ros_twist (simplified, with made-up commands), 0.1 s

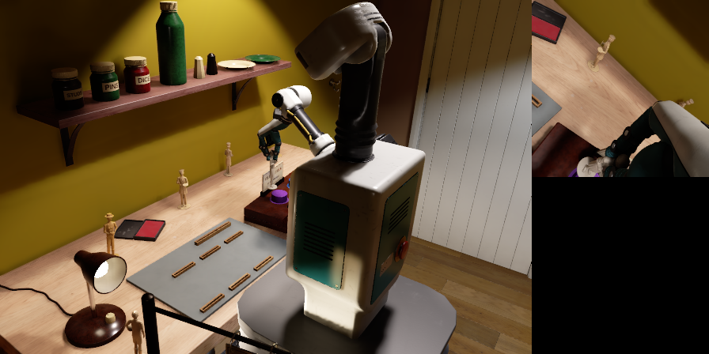R 518 -518 1106, -13 -2 -99, 98 12 -13, 6, tips 15 32 125, 24 52 126, 6 55 125, -10 43 56, -22 41 51. Base. Camera -307 642 1684, 53 -73 -42, -80 -60 2

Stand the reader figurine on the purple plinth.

twist: {linear: {x: -0.035, y: -0.059, z: 0.021}, angular: {x: 0.00, y: 0.00, z: 0.00}}
gripper: {position: 0.000}
thumb: {thumb_x: 0.000, thumb_y: 0.000, thumb_z: 0.000}
index: {index_x: 0.000, index_y: 0.000, index_z: 0.000}
middle: {middle_x: 0.000, middle_y: 0.000, middle_z: 0.000}
ring: {ring_x: 0.000, ring_y: 0.000, ring_z: 0.000}
little: {little_x: 0.000, little_y: 0.000, little_z: 0.000}
cmd_vel: {linear: {x: 0.000, y: 0.000}, angular: {z: 0.00}}
